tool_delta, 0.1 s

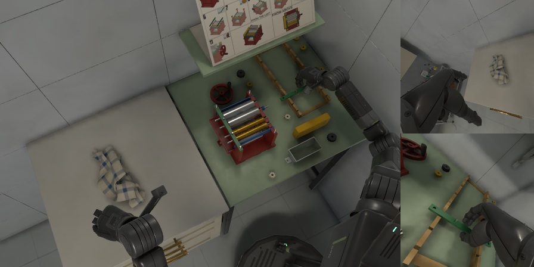R 388 1284 792, 1 100 0, -47 0 88, 22, tips 15 28 124, 24 65 125, 6 65 125, -10 41 66, -21 39 59. L -232 942 173, 0 100 0, 89 0 -45, 96, tips 15 12 123, 21 -106 124, 4 -106 125, -13 -107 122, -28 -104 102. Base. Camera 1329, -3 91 42, 100 3 0

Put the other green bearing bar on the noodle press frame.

R500501508500500500499t500500500i500500500r500500499l500500500 L500500500500500500500
